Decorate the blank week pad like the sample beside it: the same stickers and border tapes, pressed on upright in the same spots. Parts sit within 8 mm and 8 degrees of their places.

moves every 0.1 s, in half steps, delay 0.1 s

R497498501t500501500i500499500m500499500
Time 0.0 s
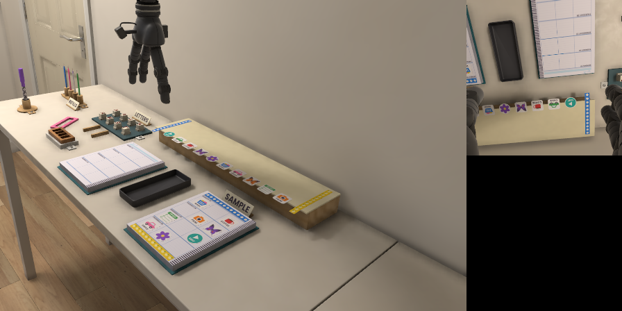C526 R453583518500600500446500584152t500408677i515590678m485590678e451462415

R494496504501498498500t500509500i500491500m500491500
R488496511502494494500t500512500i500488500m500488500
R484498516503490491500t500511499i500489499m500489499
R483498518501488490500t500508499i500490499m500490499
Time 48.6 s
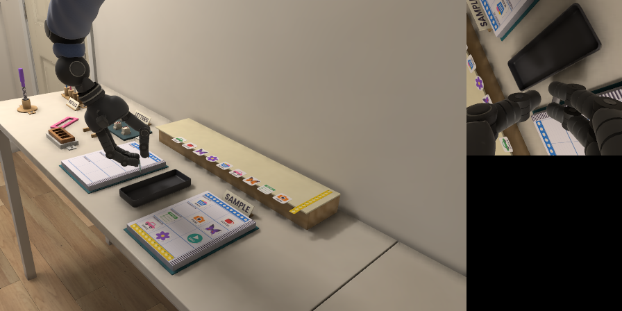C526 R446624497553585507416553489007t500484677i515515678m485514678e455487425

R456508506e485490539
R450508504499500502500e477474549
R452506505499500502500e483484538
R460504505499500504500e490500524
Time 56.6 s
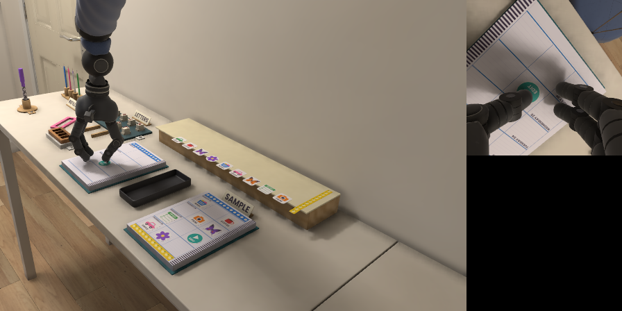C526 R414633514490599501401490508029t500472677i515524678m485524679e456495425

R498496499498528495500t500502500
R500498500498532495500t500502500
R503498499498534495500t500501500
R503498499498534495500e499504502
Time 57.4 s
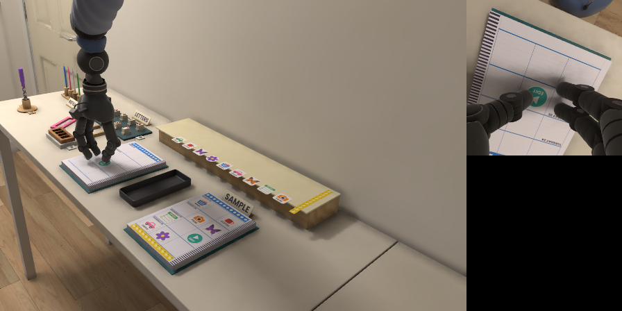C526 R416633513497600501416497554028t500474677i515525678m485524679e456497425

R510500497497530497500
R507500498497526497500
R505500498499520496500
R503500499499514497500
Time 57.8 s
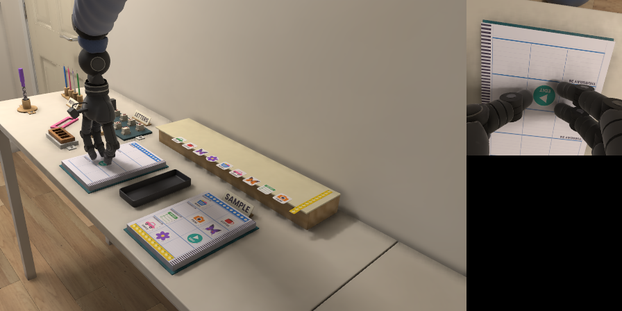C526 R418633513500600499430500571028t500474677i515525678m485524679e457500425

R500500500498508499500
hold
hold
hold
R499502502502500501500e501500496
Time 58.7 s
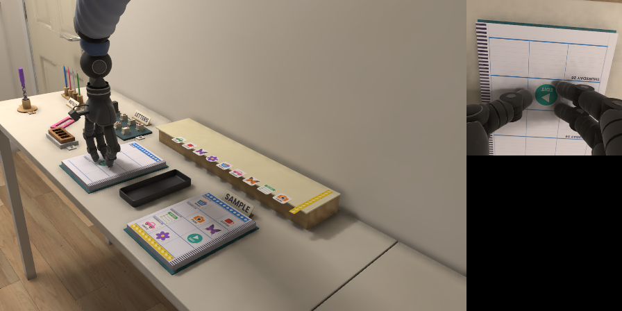C526 R420635513500600501433499574028t500474677i515525678m485524679e457501424

R497510501
R497510501
hold
hold
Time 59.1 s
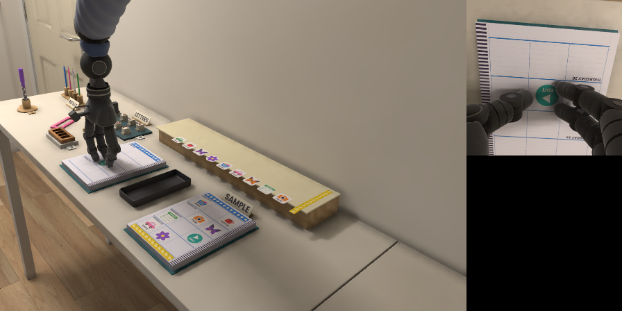C526 R420635513500600501433500574027t500474676i515525678m485524678e457501424

R496512501500500500500
R497512501498500499500t500503501i500496500m500495500
R499512497t500504500i500495500
R501512496
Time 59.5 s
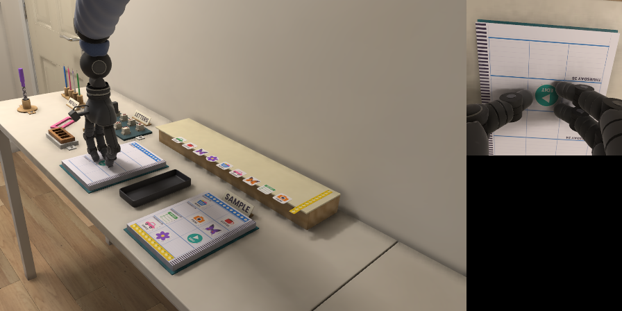C526 R420635513500600500433501574027t500474677i515523678m485524678e457501425

R502512494t500511496i500492497m500491497
R502512494t500507498i500496498m500495498
R502512494t500503499m500496499
Rt500499500i500498500
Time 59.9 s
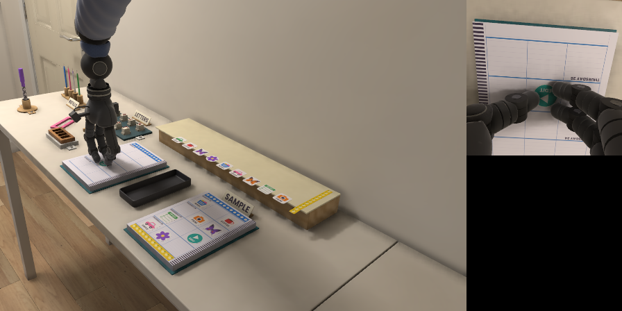C526 R420636513500600500433500574015t500483674i515520677m485520677e457501424

Rt500500501m500497500
Rt500501500i500497500m500496500
Ri500496499m500495499
Rt500502499i500495499
Rt500503499m500494499
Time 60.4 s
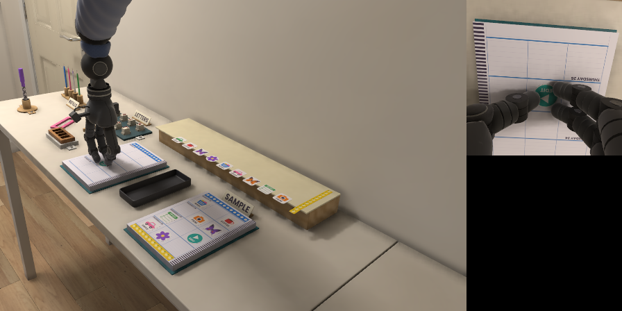C526 R420636513500600501433499574014t500483674i515520677m485520677e457501424

R503512492503500503500t500503499i500494499
R503512491508502507500t500503499i500494499m500494499
R505514491504502506500t500499500i500497499m500497499
R504514493501500503500t500495502i500499500m500498500
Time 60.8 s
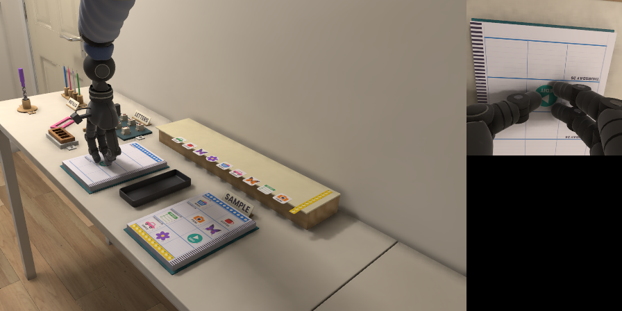C526 R420636512496600505434493575012t500486673i515521677m485521678e459503418

Rt500496502i500497499m500497499
Rm500496499
Rt500497502i500496499m500495499
hold
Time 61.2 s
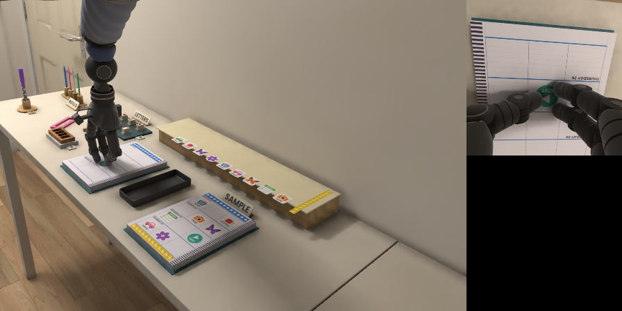C526 R420636512495600506433492574013t500486672i515521677m485521677e459504416

Rt500498502i500494499m500494499
Rt500499501m500493498
R499512496
R496504501495500496500t500496502i500496499m500496499
R494496506494500494500t500489503i500502500m500502500
R494490504496500494500t500486504i500506501m500506501
R497488501t500486503i500507501m500507501
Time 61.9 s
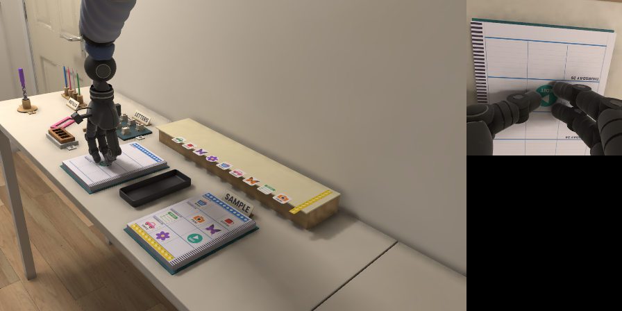C526 R420636513496600504433495574013t500484673i515520677m485520677e458503419

R499490497t500490502
R499494496t500497500
R499500496
R501504498t500501500i500501500m500501500
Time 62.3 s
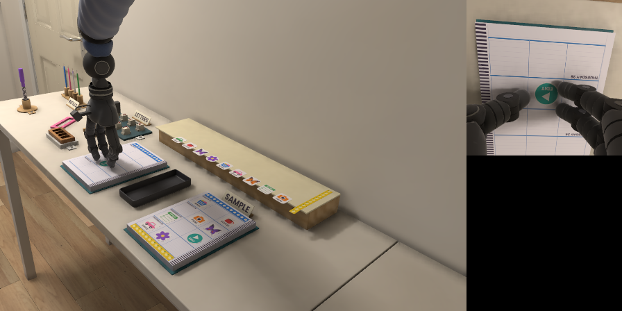C526 R421634512498600503433496574034t500470677i515527678m485527678e458501420

R500508500
R498510499
R496514501
R496518501
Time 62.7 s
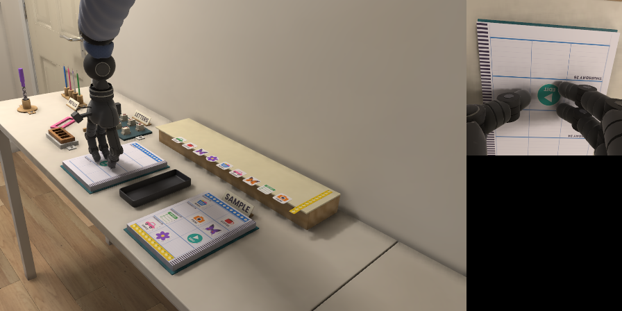C526 R421635512498600503433497575033t500472676i515527678m485528678e458502420

R496518501
R496518501
Rt500498502
hold
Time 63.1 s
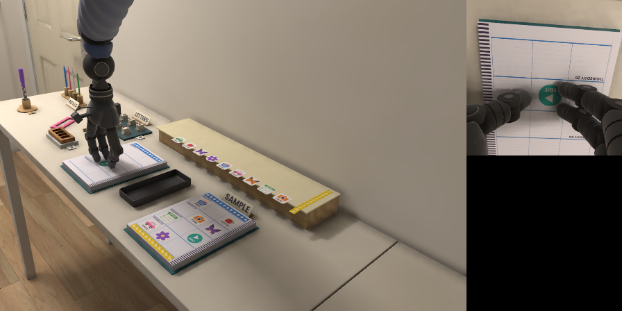C526 R421635512499600502433498574033t500472675i515528678m485528678e458502421

hold
R498518499501500503500t500502502i500495500m500495500e501512496
R499520497499500502500t500502501e504510495
R501520496t500503501e504514489
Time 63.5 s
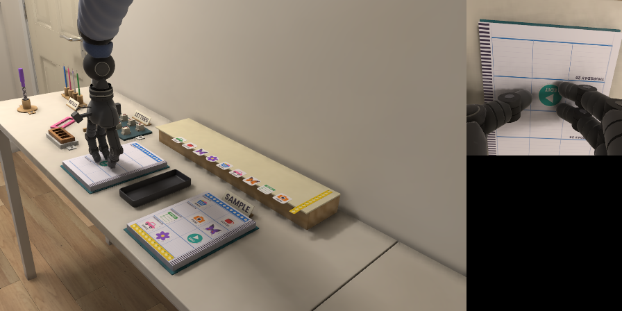C526 R421635512499600501433499575031t500473676i515527678m485527678e458502422

R503522492t500503501i500499500m500499500
R503522491
R504522493t500503501i500499500m500499500
R502522494t500508497i500489497m500489497
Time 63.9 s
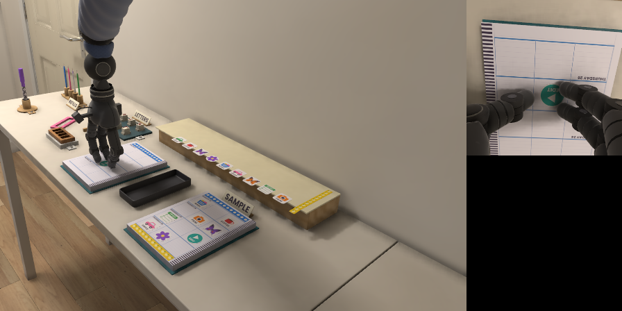C526 R422635511499600501433498575030t500476676i515529679m485529679e458501421

Rt500518493i500480494m500480494
Rt500527487i500472490m500472490
Rt500522490i500479493m500479493
Rt500515494i500485496m500486496
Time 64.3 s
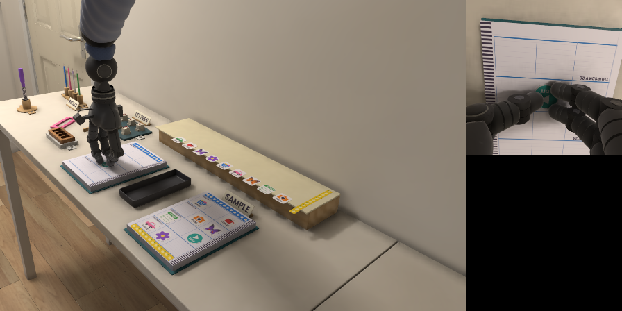C526 R422636511498600502433497574007t500488671i515517675m485517674e458502420

Rt500511496i500489497m500489497
Rt500508497i500492498m500492498
Rt500504499i500495499m500495499
Rt500501500i500498500m500498500
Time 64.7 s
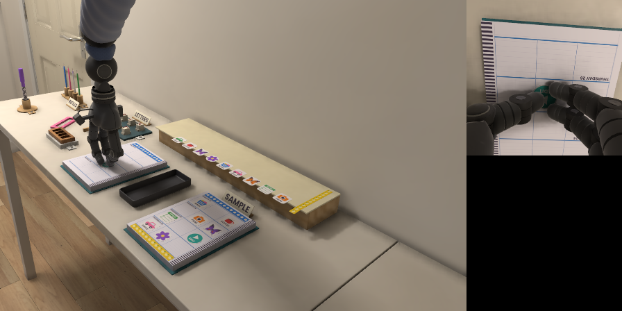C526 R422636511498600502433497575004t500489672i515515675m485515675e458502420

Rt500498501i500500501m500500501
Rt500496502i500501501m500501501
Rt500495503i500503502m500502502
Rt500495503m500503502
Rt500494503i500504502
Rt500493503m500504502
Ri500505502m500505502
R497512497500500500500t500493503
R498510495502500501500
R498506495503500503500t500494503i500504502m500504502
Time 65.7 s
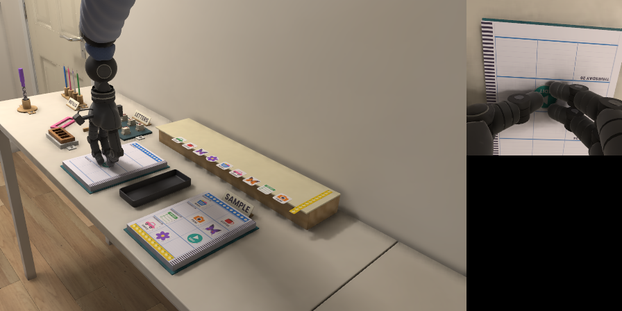C526 R422636511498600502433497574006t500487672i515516675m485516675e458502419

R497500497i500503502m500503502
R499496496m500502501
R503496491
R507496485t500492504i500503502m500503502
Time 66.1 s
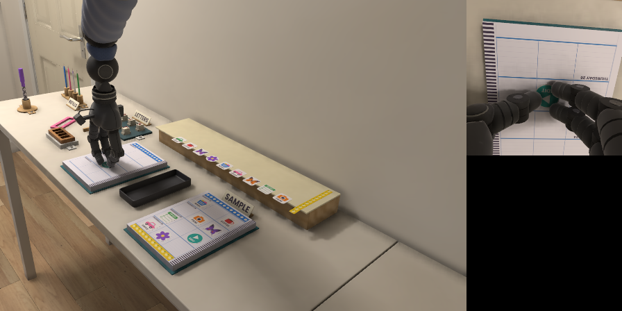C526 R423636510497600503433495574012t500484674i515518676m485518676e459502417

R511498480t500492503m500503502
R510500484t500493503i500503502m500503502
Rt500494502
Rt500494502
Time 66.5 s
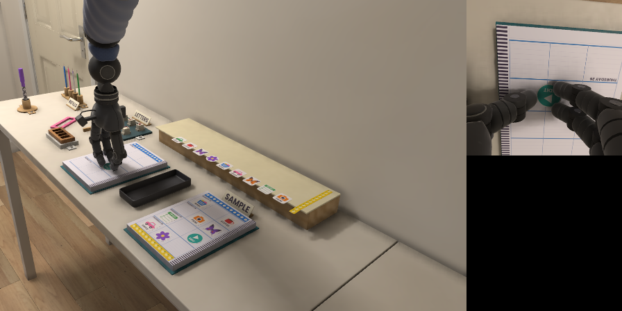C526 R425635507497600504433495574019t500479676i515521678m485521678e460502413

R497498501
hold
hold
hold
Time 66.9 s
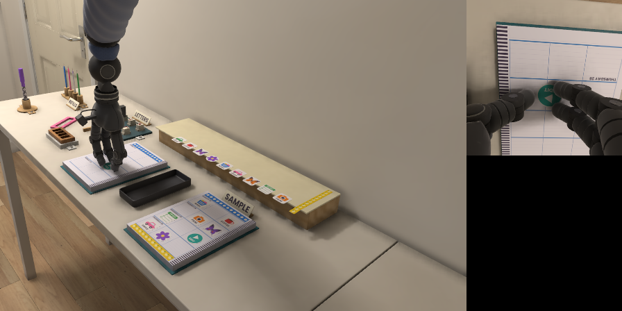C526 R425635507497600503433495574023t500476677i515521679m485521679e460501413

Rt500498501
Ri500500499
Rt500499501
Ri500499500m500499500
Rt500499500i500499500
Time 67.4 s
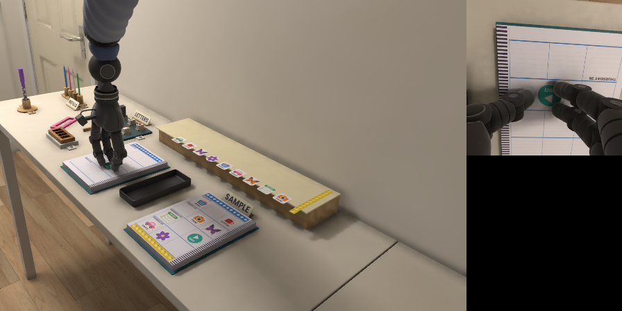C526 R425635507497600503433496574023t500476678i515521678m485521679e460501413

Rt500500499
R495500502492498493500
R494496506481494483500t500504500i500497500m500497500
R490494509478494478500t500505500i500495500m500494500
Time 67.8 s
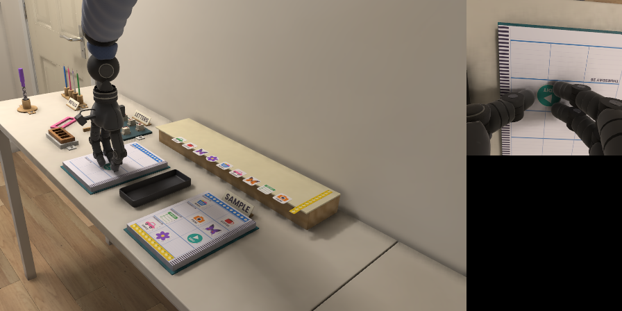C526 R425635507500600499432501574022t500476677i515520678m485520678e459501416

R491492508478498478500t500505500i500495500
R496494499482500483500i500499500m500499500e467476578
R500498494487500487500t500506498i500496499m500496498e475476555
R503498491492500493500t500511496i500492497m500492497e481476536
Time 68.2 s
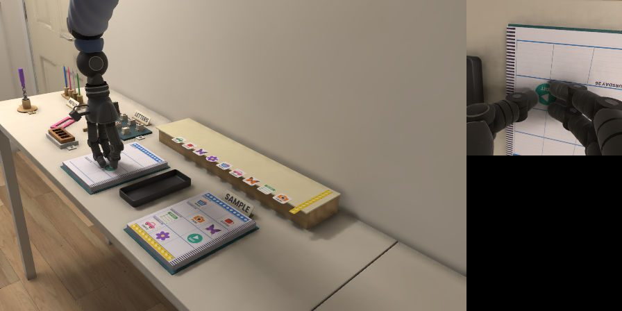C526 R425634507514598485433521571012t500481677i515516678m485516678e452495435

R505498491t500501500i500499500m500499500e490478516
R503498491t500501500i500499500m500499500e497488501
R503498491t500496502i500503501m500503501
R502498494i500501501m500502501
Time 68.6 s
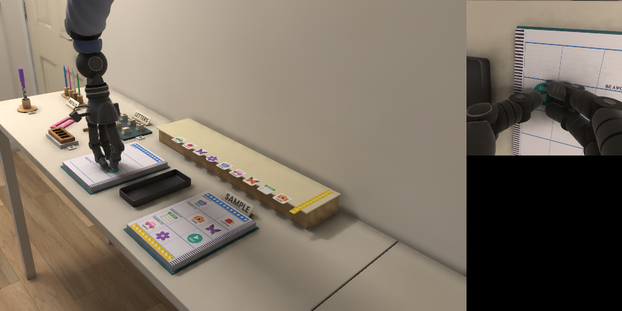C526 R426634505516597482433524570004t500486675i515513677m485512677e450490439

hold
hold
hold
R498498499
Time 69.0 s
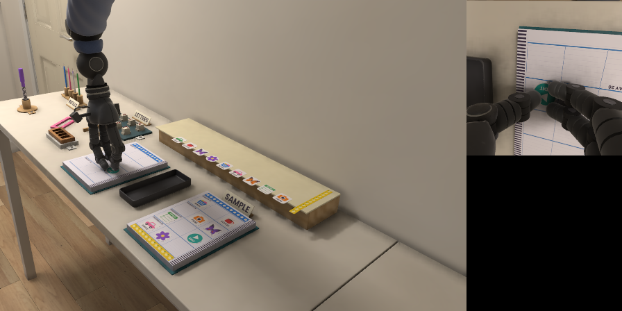C526 R427634504516597482433524570007t500485676i515514678m485514678e450490439

R498498499502498501500t500504500i500495500m500495500
R500500500504494501500
R503500499507492504500t500504500i500495500m500495500
R501500498511494510500t500504500i500496500m500496500
